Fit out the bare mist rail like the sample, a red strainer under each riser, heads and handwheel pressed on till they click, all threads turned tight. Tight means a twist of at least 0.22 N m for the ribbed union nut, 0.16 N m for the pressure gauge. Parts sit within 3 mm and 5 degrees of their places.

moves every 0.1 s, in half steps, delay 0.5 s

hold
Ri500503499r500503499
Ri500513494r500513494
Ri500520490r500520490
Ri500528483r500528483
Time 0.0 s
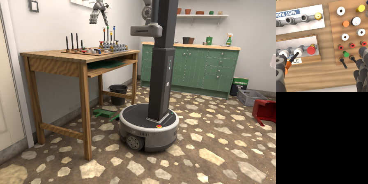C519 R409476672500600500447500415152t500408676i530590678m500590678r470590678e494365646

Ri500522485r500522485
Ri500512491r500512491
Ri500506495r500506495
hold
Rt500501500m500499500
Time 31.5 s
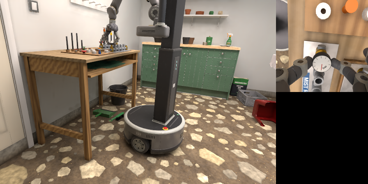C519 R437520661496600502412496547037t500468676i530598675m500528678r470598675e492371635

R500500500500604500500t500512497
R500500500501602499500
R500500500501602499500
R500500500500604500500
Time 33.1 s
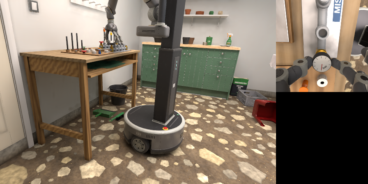C519 R437521661503600498584496446037t500468676i530594676m500529678r470595676e475384603

Rt500508498m500487497
R499500501500496500500t500503499m500496499
R500500500500478500500t500499500m500501500
R500500500500452500500t500498500m500502500
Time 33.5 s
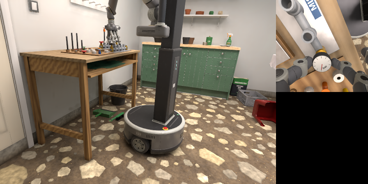C519 R437521661502600497560496420037t500468676i530594676m500529678r470595676e474386600

R500500500500424500500t500496500m500503500
R500500500500406500500t500496500m500503500
R500500500500398500500
R500500500500396500500i500515492r500514493
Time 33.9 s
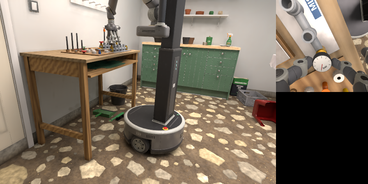C519 R437521661503600497566496425039t500468676i530594676m500530678r470595676e474385601

R501500499500396500500i500517491r500517491
R501498499500396500500i500517490r500517490
R500498500500396500500i500516489r500516489
R500500500500396500500i500513490r500513490
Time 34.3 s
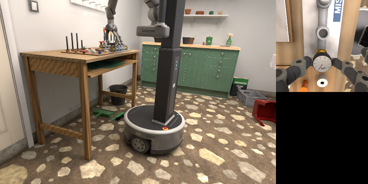C519 R437521661504600499599496484046t500464676i530594676m500534678r470595676e478381608

R501500499500396500500i500510492r500509492
R501498499500396500500r500505496
R501500501500396500500
R501500501499396499500
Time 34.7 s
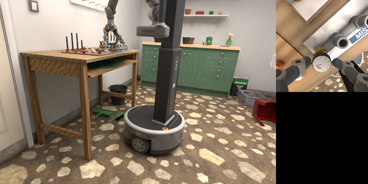C519 R437521661503600503580496560047t500463676i530614665m500534678r470615665e482376617

R500498500499396499500i500501499
R500498500500396500500
R503500500500396500500
R501500501499396501500
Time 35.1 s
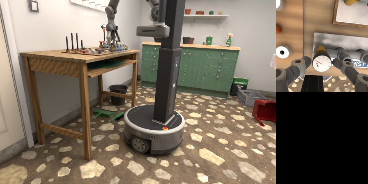C519 R437521661500600505511495599047t500463676i530624658m500534678r470625657e487373624

R501500501497396500500
R501500501500396500500
R500500500500396500500
R500500500500396500500
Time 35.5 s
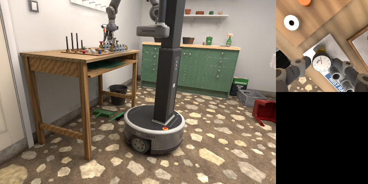C519 R437520661497600504435495576047t500463676i530625657m500534678r470624658e491371632

R500500503500396500500
R500500503500396500500
R500500500499396499500
R500500500499396499500
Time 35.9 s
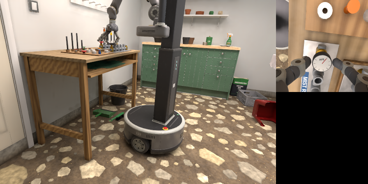C519 R438521661496600500400496505047t500463676i530625657m500534678r470624658e494371641

R499500501500396500500
R499500501500396500500r500501499
R500500500500396500500
R500500500500396500500e502508523
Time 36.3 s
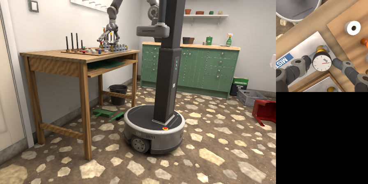C519 R437520661497600497428496431047t500463676i530625657m500534678r470624658e496371649

R500500500500398500500
R499500499500402500500
R500500500500420500500
R500500500500446500500
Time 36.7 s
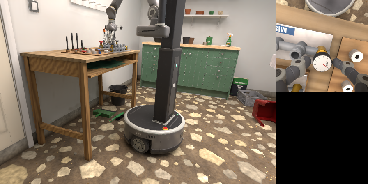C519 R437520661500600496501496400047t500463676i530625657m500534678r470624658e497373656

R500500500500472500500
hold
hold
hold
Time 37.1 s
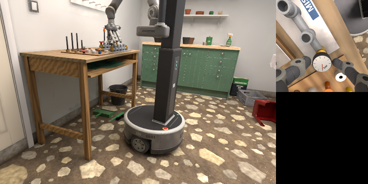C519 R437520661503600497567496426047t500463676i530625657m500534678r470624658e498375661

hold
hold
R500500497
hold
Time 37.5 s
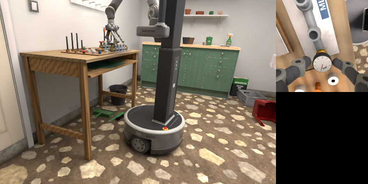C519 R437520661503600498576496435047t500463676i530625657m500534678r470624658e498375662

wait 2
Rt500504500m500495500
Rt500505500m500494500
Rm500494500
Rt500505500m500499500
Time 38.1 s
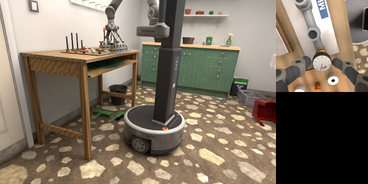C519 R437520661503600498575496434047t500463676i530625657m500534678r470624658e498375661

Rt500505499i500499501m500490497r500500499
Rt500517495i500494505m500473490r500497502
R500500500500504500500t500526490i500493506m500458481r500494505
R500500500500522500500i500492506m500461482r500493505
R501500501500546500500t500524491i500492506m500463484r500494504
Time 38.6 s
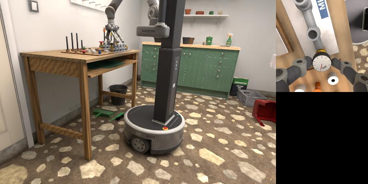C519 R437520661503600498575496434040t500467676i530625657m500530679r470624658e498375661

R501500501500574500500t500522492i500492506m500465485r500496503
R501500501500594500500t500521493i500492505m500466486r500499500
R501500501500600500500i500492505m500467487
R501500501500602500500i500492505r500501499
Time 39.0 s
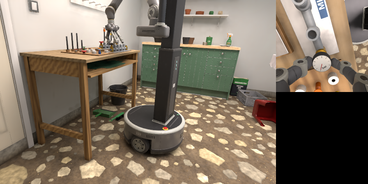C519 R437521661503600497570496429036t500469675i530618662m500528678r470614666e498375661

R501500501500602500500t500520493i500492505m500468487
R503500500500604500500i500492505
R503500500500604500500t500520494i500493504m500468488
R501500499500602500500
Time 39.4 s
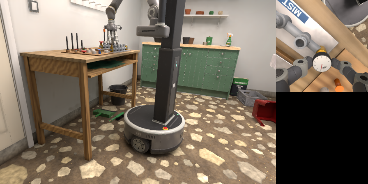C519 R437521661501600496512496401036t500469675i530608669m500528678r470605672e497373656

R501500499500602500500
R501500499500602500500
R501500499500604500500
R501500499500602500500t500519494i500499500m500469488
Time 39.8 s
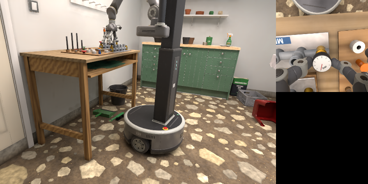C519 R437521661497600497437496422036t500469675i530599675m500528678r470603673e496372650

R501500499500602500500m500470489
R501500499500602500500i500499500
R500500500500604500500i500498500e483504458
R500500500500604500500
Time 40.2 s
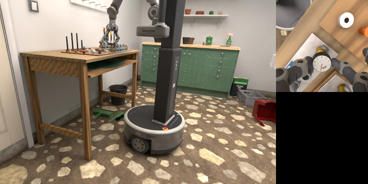C519 R437521661496600500401496491036t500469675i530597676m500528678r470603673e494371643

R500500500500602500500
R500500500500602500500
R500500500500602500500
R500500500500602500500
